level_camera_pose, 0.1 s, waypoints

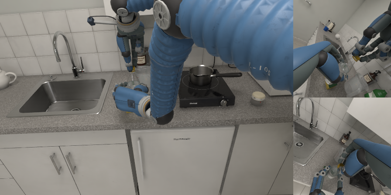R -97 364 840, 0 100 1, 7 -1 100, 19, tips 26 49 198, 42 92 200, 10 96 200, -19 69 90. L -99 478 827, 6 26 96, 100 0 -6, 56, tips 26 -30 198, 36 -112 200, 7 -113 199, -22 -109 193. Camera 648, -3 55 83, 100 6 0
R476591460500600501507499600019t500500500i500500500m500500500r500500500 L475619457506526596600500494056t500500500i500500500m500500500r500500500

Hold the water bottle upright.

R476592459500600502510498600005t501514497i499496499m500492497r500499501 L475619457506526596600500494041t502478496i500513498m501505499r500502500
